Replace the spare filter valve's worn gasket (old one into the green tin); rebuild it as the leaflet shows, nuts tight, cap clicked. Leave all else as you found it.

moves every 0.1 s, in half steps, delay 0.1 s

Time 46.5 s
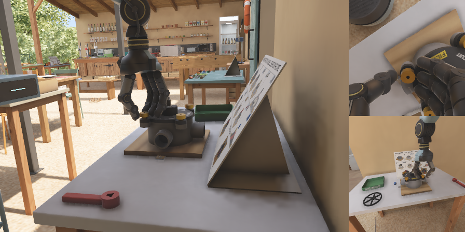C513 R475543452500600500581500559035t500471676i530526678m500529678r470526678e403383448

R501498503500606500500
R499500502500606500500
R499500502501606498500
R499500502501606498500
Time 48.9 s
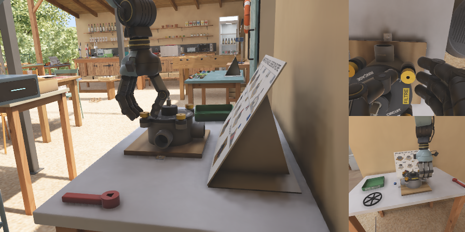C513 R476542452500600500404500527034t500471676i530528678m500528678r470527678e404398503

R503500499500498500500t500503500i500497500m500497500r500497500
R503500499500496500500t500507500i500494500m500493500r500494500
R501500498500496500500t500510500i500491500m500490500r500491500
R501500498500496500500t500501500i500501500m500499500r500501500
R501500498500496500500t500501499i500502500m500498499r500502500
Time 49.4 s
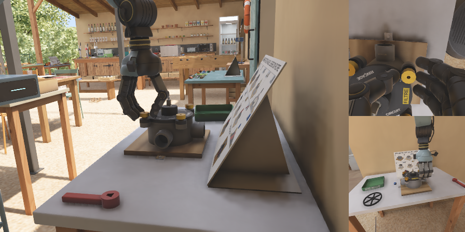C513 R476543452500600500403500525026t500476676i530523678m500525679r470522678e404398503

R503500499500490500500t500504497i500501499m500496497r500500499
R500500500500458500500t500510495i500496498m500492497r500495498
R500500500500422500500t500509496
R499500502500400500500t500509497i500495499m500491498r500495499e497472454
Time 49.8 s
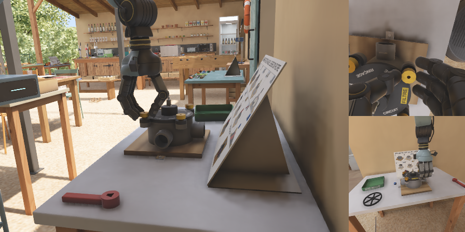C513 R477543452500600500401500513024t500479674i530523677m500526678r470522677e404397501

R499498502500394500500t500508498
R499498502498394499500m500490498
R497498501500394500500t500508498i500498500m500489497
R497498501500392500500m500488497r500499500
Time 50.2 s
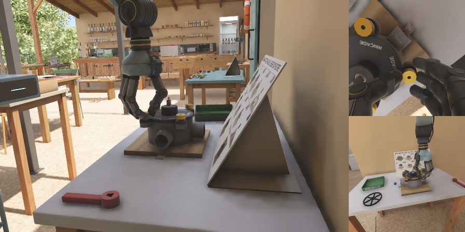C513 R477543452500600500417500444023t500480674i530518676m500526678r470517676e404392491

R498500499500392500500t500509497
R497500501501394498500i500499500r500499500
R498500499501394498500i500499500r500499500
R498498499500392500500m500488497
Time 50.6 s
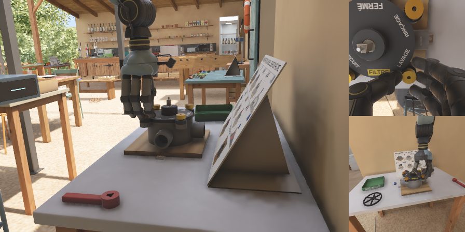C513 R476543453500600500477500403022t500480674i530517676m500526678r470516676e403387480

R499500497500392500500i500499500r500499500
R499500497500394500500
R499500497500394500500e498492457
R499500497500392500500
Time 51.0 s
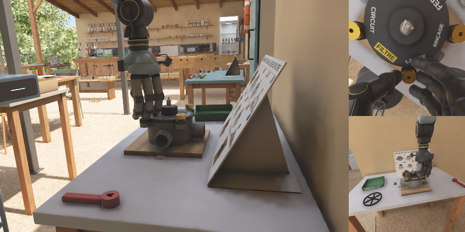C513 R475542453500600500550500414022t500480674i530516676m500525679r470515676e402384470

R499500497500392500500
R500500496500394500500
R500500496500394500500
R502500497500394500500
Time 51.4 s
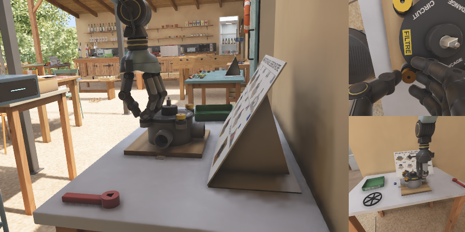C513 R475542452500600500596500471022t500480674i530516676m500525679r470515676e402383461

R502500497500392500500
R501500498500392500500
R502500497499394502500
R504500498499394502500
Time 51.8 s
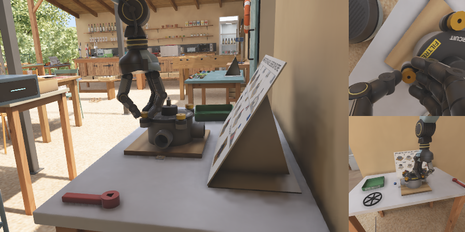C513 R475542451500600500589500545022t500480674i530516676m500525679r470515676e402383451

R503500499500394500500e505502461
R503500499500392500500
R503500499500392500500
R503500499500394500500
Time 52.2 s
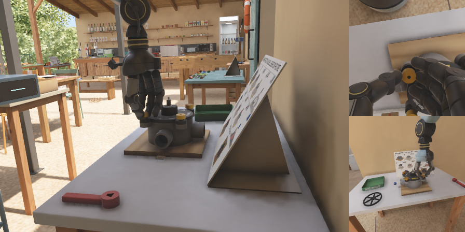C513 R475542451500600500535500594022t500480674i530516676m500525679r470515676e403383443

R502500501500394500500
R502500501498394499500
R502500501498392499500
R502500501500394500500
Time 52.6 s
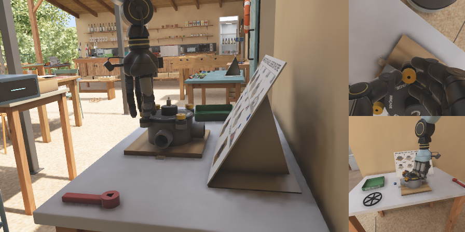C513 R476542451500600500461500592022t500480674i530516676m500526679r470515676e403384433

R502500501499420502500
R500500500500460500500
Rt500509497i500499500m500486496r500499500
R498500499500500500500
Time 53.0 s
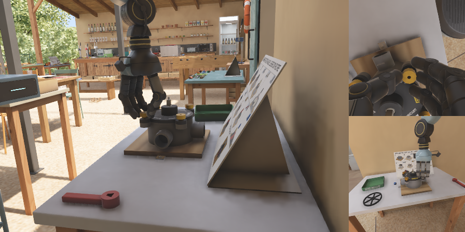C513 R477542451500600500418500558022t500480674i530516676m500526679r470515676e404386426

hold
hold
R497500501500502500500t500507498m500490497
R497502501500510500500t500502499m500497499
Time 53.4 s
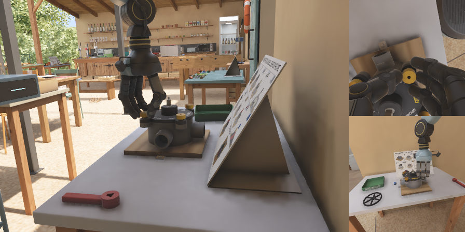C513 R477542451500600500418500558022t500480675i530515676m500526679r470514676e404386426

R497502501500544500500t500499500i500501500m500501500r500501500
R496500500500582500500
R497500501500604500500t500499500i500502500m500501500r500502500e495488555
R498500499500608500500i500502500m500501500r500502500
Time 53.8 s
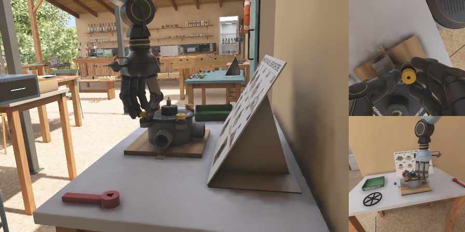C513 R476543451500600500438500579025t500478675i530515676m500527679r470515676e404386429

R498500499500608500500t500498499i500504500m500504500r500504500
R498498499500608500500t500494500i500508501r500509501
R497498501500608500500t500493501i500508502m500502500r500509502
R497498501500606500500i500507502m500499499r500508502
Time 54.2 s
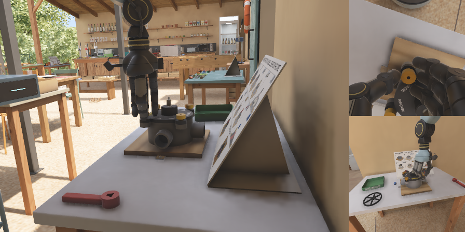C513 R476543451500600500509500600030t500476675i530519676m500530679r470519676e403384440

R497500501500606500500i500505501m500498499
R499500502500606500500
R499500502500606500500m500499500
R499500502500606500500m500499500r500501500
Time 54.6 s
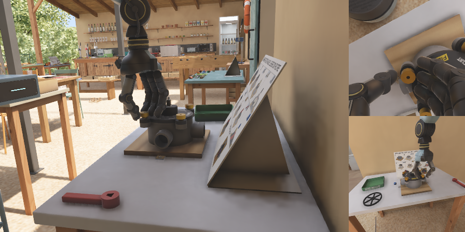C513 R475542451500600500575500566035t500471676i530527678m500529678r470527678e403383448

R499500502500606500500
R498500503500606500500e498502550
R501500503500608500500
R501500503500608500500
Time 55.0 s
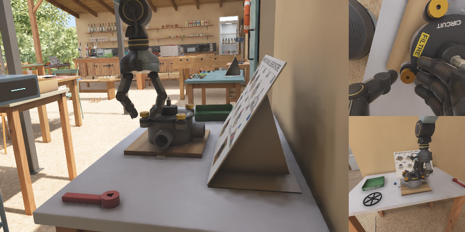C513 R475543452500600500600500497034t500471676i530527678m500528678r470527678e402383457

R502500501501606498500
R502500501501606498500
R499498502500606500500
R501500503500606500500
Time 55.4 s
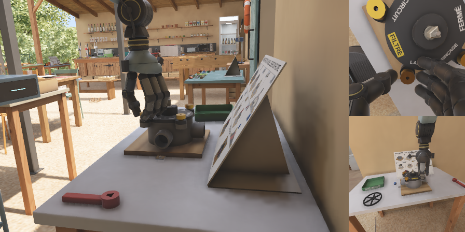C513 R476543452500600500571500429034t500471676i530527678m500528678r470527678e402384466

R502500501500606500500e502512555
R503500499500606500500
R503500499500606500500
R503500499500606500500
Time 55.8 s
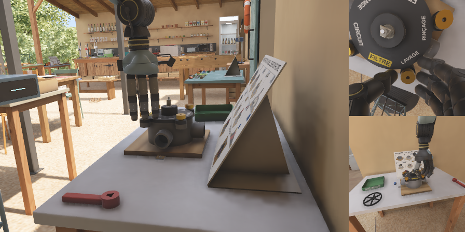C513 R476542452500600500503500400034t500471676i530527678m500528678r470527678e403386477

R501500498500606500500
R501500498500608500500
R501502498500608500500
R501500498500606500500
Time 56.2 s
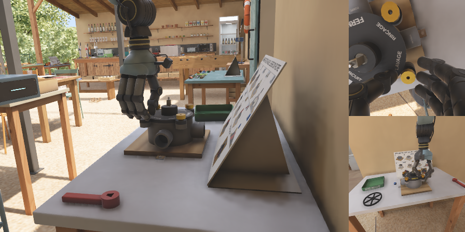C513 R476542452500600500434500425034t500471676i530527678m500528678r470527678e403390487

R501500498500606500500e502530559
R499500497500604500500
R499502497500604500500
R499500497500580500500
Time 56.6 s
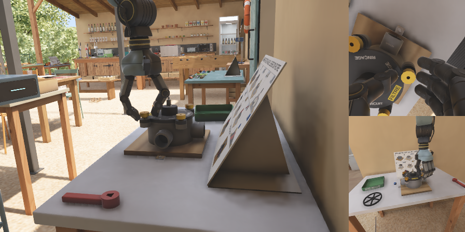C513 R476542452500600500400500490034t500471676i530527678m500528678r470527678e404395498

R500500500500542500500
hold
hold
hold
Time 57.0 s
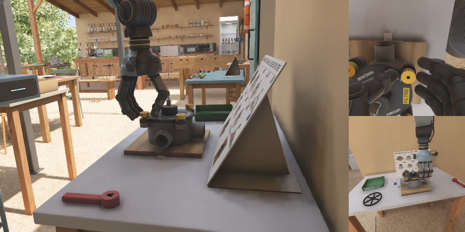C513 R476542452500600500404500527034t500471676i530527678m500528678r470527678e404399504

R501500498500498500500t500503500i500497500m500496500r500497500
R501500498500496500500t500507500i500494500m500493500r500493500
Rt500510500i500491500m500490500r500490500
R501498498500496500500t500501500i500501500m500499500r500501500
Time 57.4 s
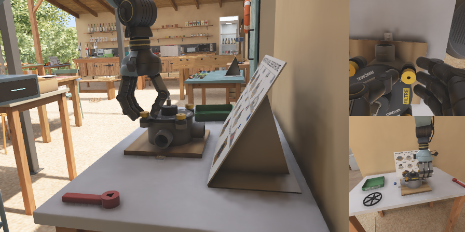C513 R477543452500600500403500525028t500474676i530524678m500526679r470523678e404398503

R501500498500496500500t500502498i500501499m500498498r500501499
R501500498500490500500t500505497i500500499m500495498r500500499
R500500500500458500500t500510496i500496499m500492497r500496498
R502500501500424500500t500508497
